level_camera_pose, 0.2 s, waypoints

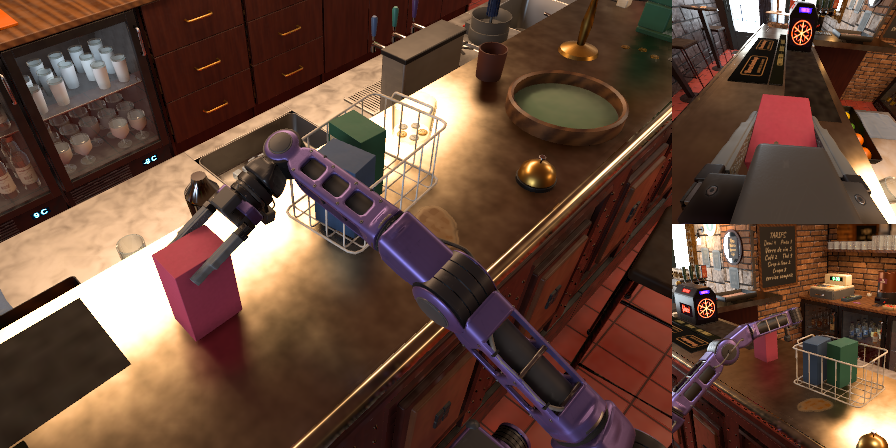R -248 647 574, -66 40 -63, -69 0 72, 70. Camera 797, -1 70 71, 100 1 0
R438662393434540437431500572070

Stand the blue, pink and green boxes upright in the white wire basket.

R438658393433540437432500573058
